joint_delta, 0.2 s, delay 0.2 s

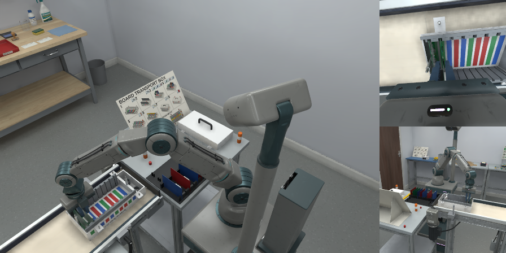R joints -43 41 5 78 -4 61 48, 479 437 128, 0 0 -100, 1 -100 0, 12. Torso joints 562. Base. Camera -246 622 1090, 51 -57 -65, -75 -67 -1

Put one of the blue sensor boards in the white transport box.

R501486501488501526499500 B500500500
